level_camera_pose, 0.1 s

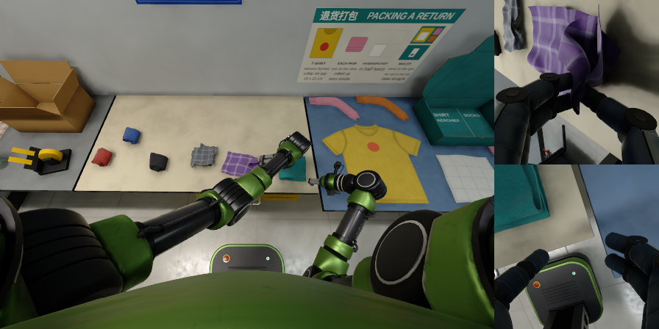R 310 774 305, 0 96 28, 96 8 -26, 55, tips 0 -36 145, 12 36 147, -12 36 147. L 72 809 422, -72 68 12, 67 73 -11, 0, tips 0 6 144, 12 -6 144, -12 -6 143. Base. Head 0 62. Camera 1665, 0 88 47, 100 0 0
R577694326500596528596508474055t500500500i500500500m500500500 L518702355428568512567573489000t500500500i500500500m500500500 B500500500 E500500

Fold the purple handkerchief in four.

R577694326500596528596507474055 L520704355427567513566575489000t500494497i500508496m500508496 E501500
